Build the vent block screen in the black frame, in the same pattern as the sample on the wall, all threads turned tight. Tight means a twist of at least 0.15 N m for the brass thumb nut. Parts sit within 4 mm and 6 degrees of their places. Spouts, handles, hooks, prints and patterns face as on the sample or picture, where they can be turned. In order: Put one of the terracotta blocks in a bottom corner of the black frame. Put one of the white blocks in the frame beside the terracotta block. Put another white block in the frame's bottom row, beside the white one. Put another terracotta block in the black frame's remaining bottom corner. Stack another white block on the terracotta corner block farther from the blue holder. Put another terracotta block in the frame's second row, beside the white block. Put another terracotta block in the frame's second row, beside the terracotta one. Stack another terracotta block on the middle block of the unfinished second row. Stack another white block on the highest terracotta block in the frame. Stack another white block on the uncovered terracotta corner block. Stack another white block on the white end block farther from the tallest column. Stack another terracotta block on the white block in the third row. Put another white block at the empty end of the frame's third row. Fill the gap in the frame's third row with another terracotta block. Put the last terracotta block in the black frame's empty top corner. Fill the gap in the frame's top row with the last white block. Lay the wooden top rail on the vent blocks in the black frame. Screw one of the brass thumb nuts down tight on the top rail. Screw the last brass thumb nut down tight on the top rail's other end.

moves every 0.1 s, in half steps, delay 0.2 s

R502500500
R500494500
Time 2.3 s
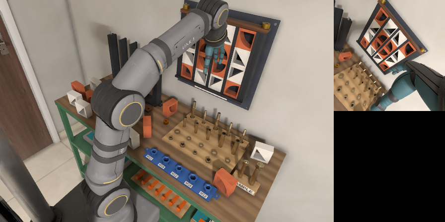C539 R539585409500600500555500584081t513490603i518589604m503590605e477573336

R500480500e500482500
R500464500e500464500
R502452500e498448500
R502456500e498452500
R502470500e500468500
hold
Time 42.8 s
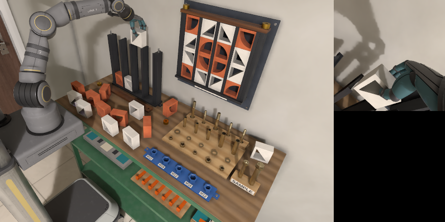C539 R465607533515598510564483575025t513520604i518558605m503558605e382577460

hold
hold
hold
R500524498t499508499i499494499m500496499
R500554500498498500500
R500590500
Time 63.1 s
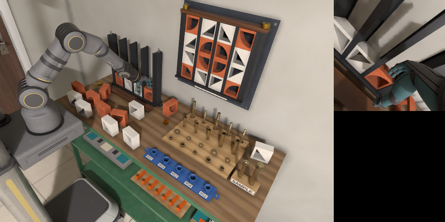C539 R470678505513599503565489575063t513501605i518577605m504577605e414579439

R490488358500506502500
R499488351500508502500
R504488349502508502500
R504488347502510502500
R504490347502510502500
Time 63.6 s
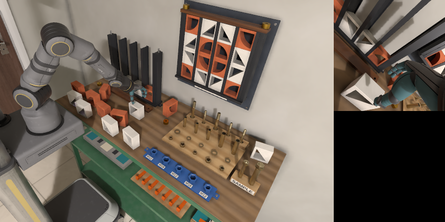C539 R468676477513599503568489572063t513501605i518577605m504577605e411574416

R502492347500510502500
R498494348500510502500
R491500352500508502500
R484504361500508502500
R477508384
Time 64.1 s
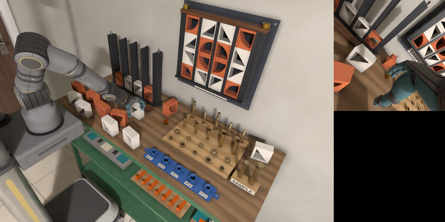C539 R467674448512599503572489568063t513501605i518577605m504577605e401575393

R475510412500504500500
R480508449
R489504474500502500500
hold
hold
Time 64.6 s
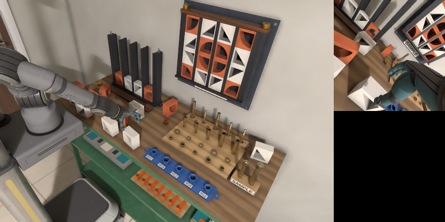C539 R463676431512599503574489566063t513501605i518577605m504577605e391578380

R502500500
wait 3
R502502502
hold
hold
R502500502
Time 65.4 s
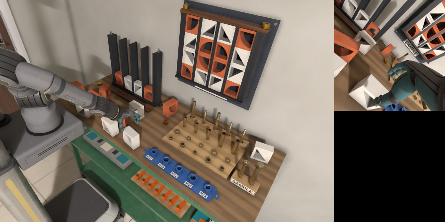C539 R463676430512599503574489566063t513501605i518577605m504577605e391578380

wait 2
R502528502t500504500i500494500m500495500
R504554501
R504574501t500504500i500494500m500495500
R502572500t499504500i500494500m500495500e550548474
R500552502t499504500i500495500m500495500
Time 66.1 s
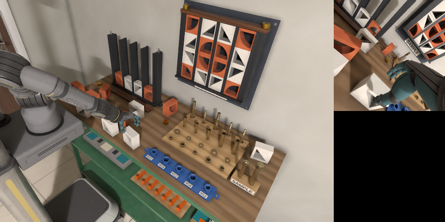C539 R463682431512599503575489566054t513505605i518571605m504572605e396582379

Rt500504500i500495500m500495500
Rt500504500i500495500m500495500
Rt500504500i500495500m500495500
Rt500504500i500495500m500496500
Rt500504500i500495500m499496500
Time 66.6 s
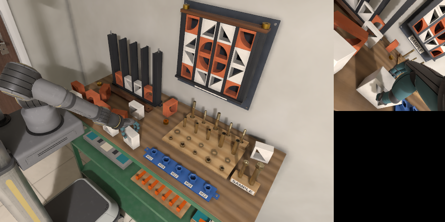C539 R463689431512599503574489566041t513510605i518563605m504565605e401587376

Rt500505500i500495500m499496500
Rt500505500i499500500m500496500
Rt500505500i500501500m500496500
Rt500501500i500499500m500501500
Rt500504499i500495499m500499500
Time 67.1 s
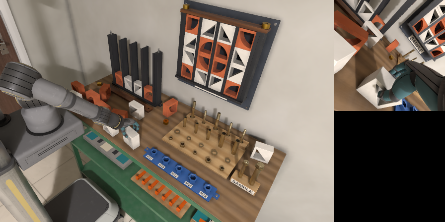C539 R463689431512599503574489566031t513516605i517560605m503560605e401587376

Rt500508498i500492498m500498499
Rt501511498i500491498m500496499
hold
Rm500496499
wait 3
R500496502
hold
hold
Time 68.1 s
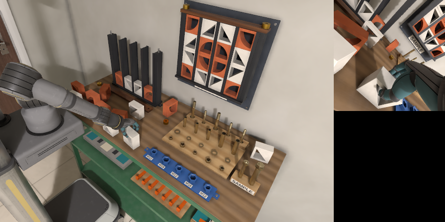C539 R463689431512599503574489566027t513518604i518558605m503558605e401587376

hold
R500472500
R500448500
R504432501
R512428504
R523428509
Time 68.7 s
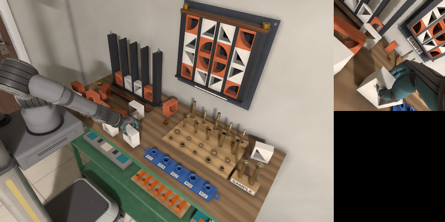C539 R463683431512599503575489566027t513518604i518558605m503558605e397583378

R532426518
R532420534
R524414551
R509406572
R492402590502498498500
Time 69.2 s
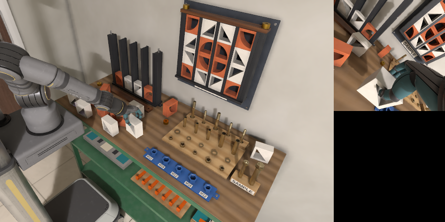C539 R468668435511599503575490566027t513518604i518558605m503558605e392574386

R478402604502496498500
R469406611
R463412614502496500500
R456416617502494500500
R452420619e460488541
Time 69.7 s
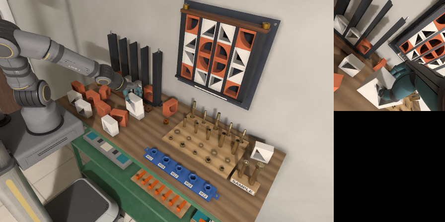C539 R465649454512599504574488567027t513518604i518558605m503558605e382565402

R448422620502494498500e470494526
R448424622502494498500e482496516
R446424622502494498500e492498513
R446426622504494499500e502498514
R446428622e512498520
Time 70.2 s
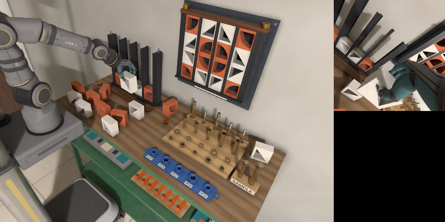C539 R455634478513599505571488570027t513518604i518558605m503558605e376563409

R446430622504496499500e517498526
R445432624502496498500e519496537
R443432624502494498500e518496549
R445434626502494498500e512498562
R445436626e500500575
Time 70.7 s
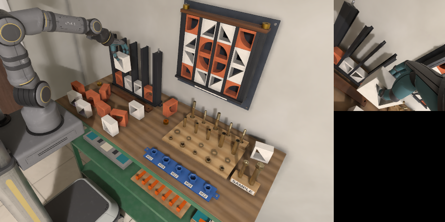C539 R444621502513599507568486572027t513518604i518558605m503558605e379563415

R447440626504496499500
R449440628
R451442631504496497500e448520620
R454444633e443534630
R456448635503496496500e448548636
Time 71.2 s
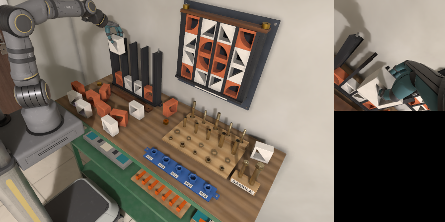C539 R434609527514599508567485573027t513518604i518558605m503558605e376564433

R466454633e468564637
R477466628e493576630
R494482608e514578611
R503494585e525570588
R509500552502498500500e521548555
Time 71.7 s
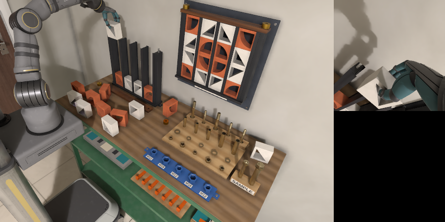C539 R428601553515598509566483574027t513518604i518558605m503558605e370576460

Re513526526
R505498507502498500500
R502496500
hold
hold
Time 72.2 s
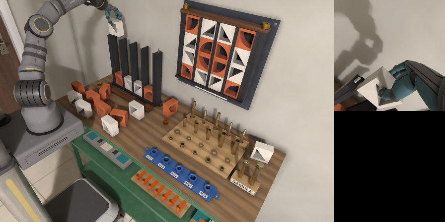C539 R429602560515598509565483574027t513518604i518558605m503558605e373582467

R500508498
R500520498
R500530498
R500530500
R502522498
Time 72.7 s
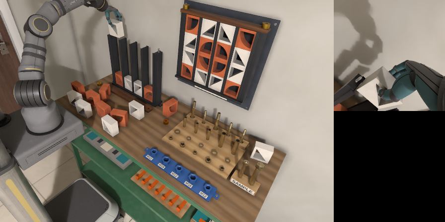C539 R429605560515598510565483574027t513518604i518558605m503558605e372582467

hold
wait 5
R503496496
hold
hold
hold
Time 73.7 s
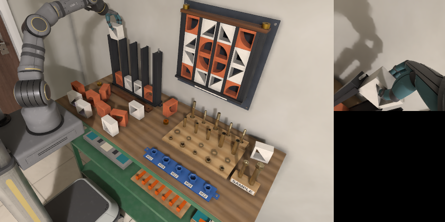C539 R429608560515598510565483574027t513518604i518558605m503558605e371582466

R506524499499500504500
R508554499497500510500
R510592501494500511500
R510614501495500509500
R506630501
R504634499
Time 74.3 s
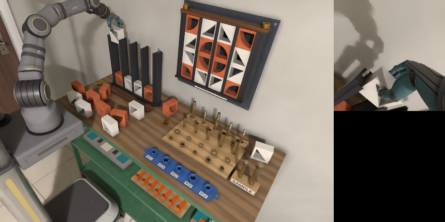C539 R430617560511599508565487575027t513518604i518558605m503558605e371583468

R500638498
R500638498t501510498i499492498m500497499
R500636498
R502628498
R503608496
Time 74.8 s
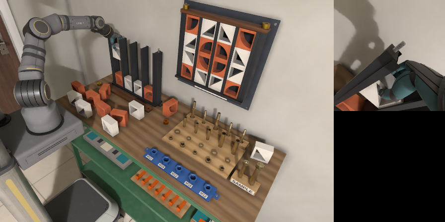C539 R430645561509599507565489575025t513520604i518557605m503556604e368588472

R503586496
R503560496e496528518
R500540498
R500522498
hold
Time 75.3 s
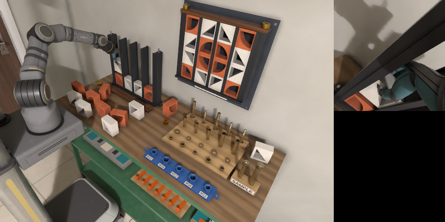C539 R430665561509599507566489575024t513520604i517557605m503556604e368594476

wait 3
Rt500504500i500496500m500499500
Rt500499500i500499500m500499500
R502494498i500501500m500501500
Rt500499500i500501500m500502500
Rt500499500i500502500m500503500
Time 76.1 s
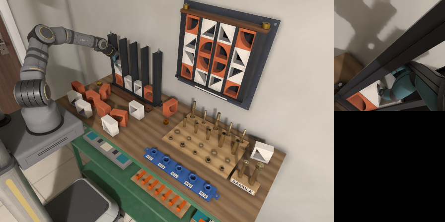C539 R430667561509599507566489575027t513518604i518558605m503557605e368595476

R500492498t500498500i500503500m500503500
R500476498t500492500i500510500m500511500
R500458498t500484500i500517500m500518500
R495450491t500483500m501521499
R486452480t500491500i500508500m500510500
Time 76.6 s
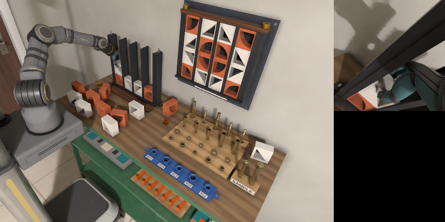C539 R430664560509599507566489575047t513509605i518569606m503569605e368594476

R469466460t500498500m500501500
R454480437
R437492413
R425496397t500501500
R420498387
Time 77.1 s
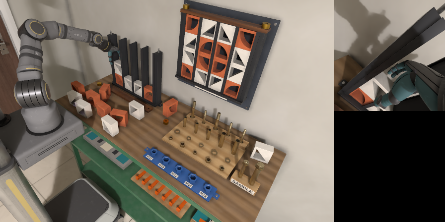C539 R424657552510599507565488575064t512501605i518577606m503577605e361586468

R422496387498500502500
R435494397
R447492410498496502500
R462488420498486502500
R474482424498474502500
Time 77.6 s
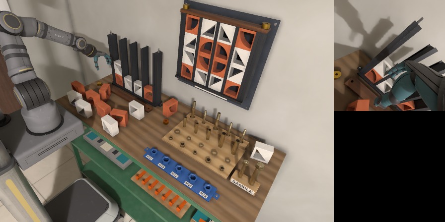C539 R409656532509599507565488575063t512501605i518577606m503577605e350575450

R489478430496462501500
R504476438496456501500
R522480454496452499500
R536486470496452501500
R548494484496448501500
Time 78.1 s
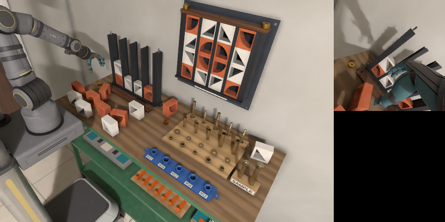C539 R406651519507599508545490588063t512502605i518577606m503577605e364564432

R563500498496440501500e629504483
R575502510496428499500e646520491
R580510519496420497500
R582524523496418497500
R579540525499418496500
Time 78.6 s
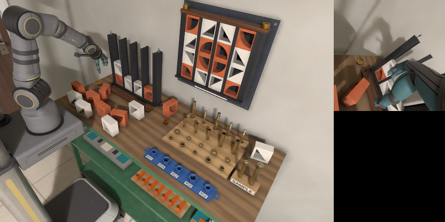C539 R418650518503600507505493600063t512502605i518577606m503577605e392565427

R573552526498420498500
R563566524499424496500
R552576521496428497500
R536586515499436496500
R525586509498444498500
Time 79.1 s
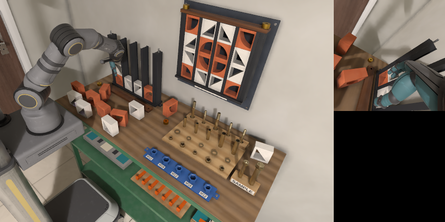C539 R431660523501600507452495588063t512502605i518577606m503577605e419582433

R515576506498458498500
R508560503498470498500
R504536503
hold
hold
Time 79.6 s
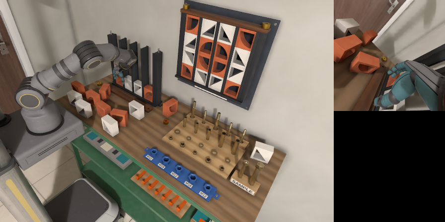C539 R435675525501600506429496570063t512502605i518577606m503577605e428596440

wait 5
R498500500
hold
hold
hold
hold
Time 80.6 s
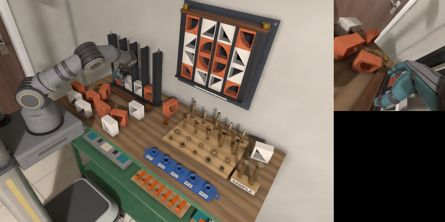C539 R435675525501600506428497570063t512502605i518577606m503577605e428597440

B500496500
B500487500
B500475500
B499464499
B499454499
B499445499
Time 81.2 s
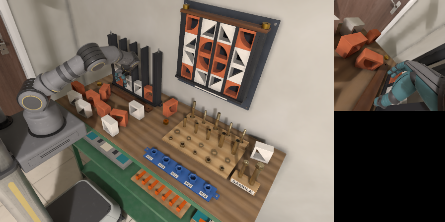C539 R442675519501600506428497570063t512502605i518577606m503577605e435597434

B499438499
B499434499
B499432499
B499432499
B499434499
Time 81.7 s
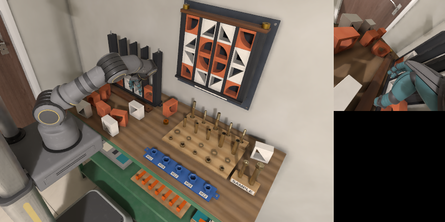C539 R467675499501600506429497570063t512502605i518577606m503577605e460597414

B499438499
B499445499
B499454500
B500464500
B500475500
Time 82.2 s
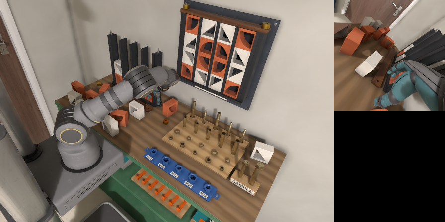C539 R491675479501600506429496570063t512502605i518577606m503577605e484597394

B500487499
hold
hold
hold
hold
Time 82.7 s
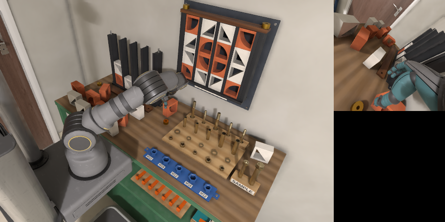C539 R496675475501600506429497570063t512502605i518577606m503577605e489597390

R504498503
R516492516
R534488535
R553488555
R563494571
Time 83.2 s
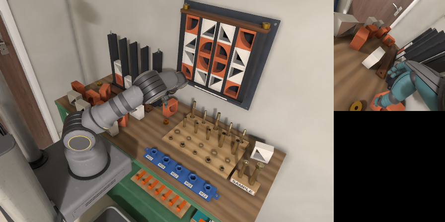C539 R498675477501600506429497570063t512502605i518577606m503577605e489598392

R559504570
R551510559
R531510538
hold
hold
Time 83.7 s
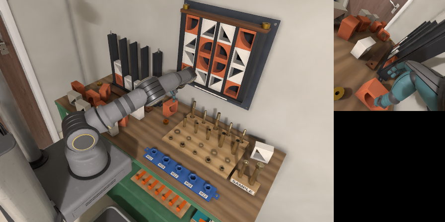C539 R509675489501600506429497570063t512502605i518577606m503577605e488612406

hold
R502498500
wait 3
R500522500500498500500t500504500i500496500m500495500
R500546502500496500500
R500562502t500504500m500495500
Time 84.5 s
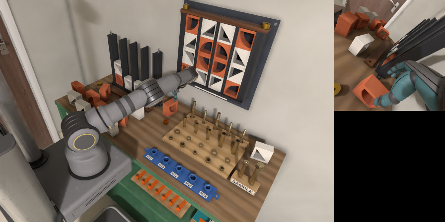C539 R510675490501600506429497570063t512502605i518577606m503577605e488614407

R500560500t500504500i500496500m500495500
R500542498t500504500i500496500m500495500
Rt500504500i500496500m500495500
Rt500504500i500496500m500495500
Rt500504500i500496500m500495500
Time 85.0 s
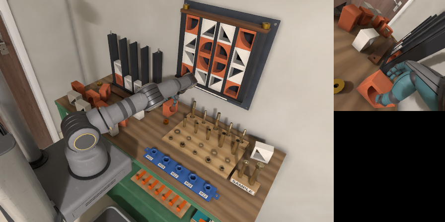C539 R510685490501600506428497569049t513508605i518571606m503569605e488620409

Rt500504500i500495500m500495500
Rt500504500i500495500m500495500
Rt500504500i500495500m500501500
Rt500501500i500494500
Rt500503499i500497499m500498499
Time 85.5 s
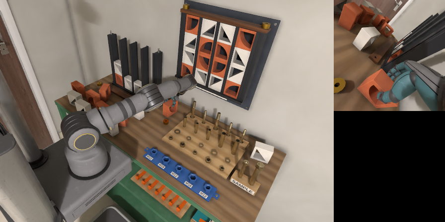C539 R510686490501600506428497569038t513513605i518564606m503563605e488620409

Rt501512498i500492498m500494499
Rt502521495i500487496m500491498
Rt502523494i499485496
Rt502524494i499485496m500491498
hold
R500484500
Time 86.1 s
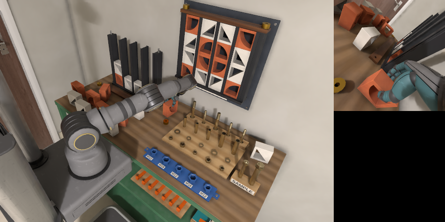C539 R510686490501600506428497569035t513515604i517562605m503562605e488620409

R500460500m501492498
R500432500
R500412498
R498400498502508500500
R494398497502518502500
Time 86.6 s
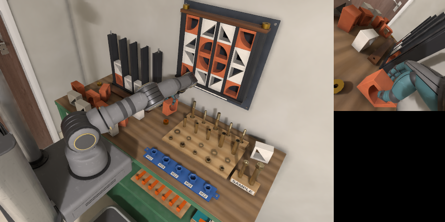C539 R510680490501600506428497569035t513515604i517562605m503562605e488616408

R490388497501534504500
R483378494501552506500
R479370491501566506500
R473368490501578508500
R469372490503582508500
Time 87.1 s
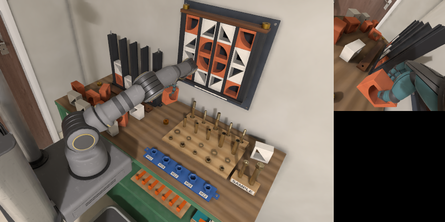C539 R508659490501600507443495582035t513515604i517562605m504562605e485597399

R467378490505584509500
R465380489505586507500
R465382491505586507500
R463380493505586505500t501523494i500485497
R460376495507586505500
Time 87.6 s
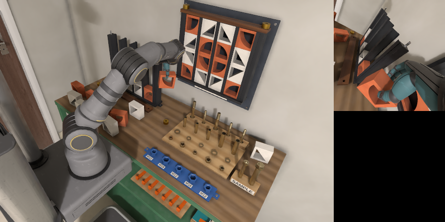C539 R502634488500600508496492600035t513515604i517562605m504562605e467574390

R460374499508582503500
R461376503510574503500
R470386510508562501500
R482402516506546501500
R495424524504530501500
